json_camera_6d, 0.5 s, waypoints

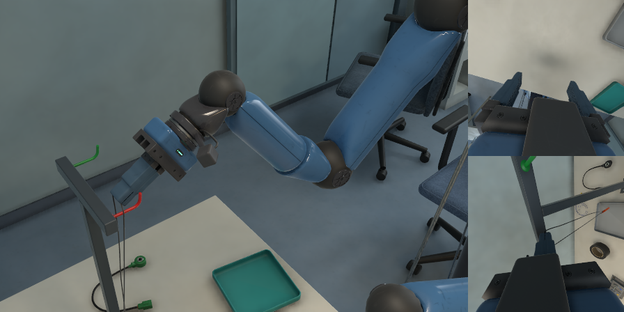R -174 59 824, -70 71 -10, 40 50 77, 0. L 220 389 863, 0 78 62, -73 -42 54, 94. Camera 1022, 0 -78 -62
{"right": {"position": [-0.174, 0.059, 0.824], "rotation": [-0.595, -0.493, 0.634, 0.402, 0.500, 0.767], "gripper": 0.000}, "left": {"position": [0.220, 0.389, 0.863], "rotation": [-0.688, 0.453, -0.568, -0.726, -0.424, 0.541], "gripper": 0.094}}

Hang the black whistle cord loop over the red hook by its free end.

{"right": {"position": [-0.174, 0.059, 0.824], "rotation": [-0.595, -0.493, 0.634, 0.402, 0.500, 0.767], "gripper": 0.026}, "left": {"position": [0.220, 0.389, 0.863], "rotation": [-0.688, 0.452, -0.568, -0.726, -0.424, 0.541], "gripper": 0.094}}
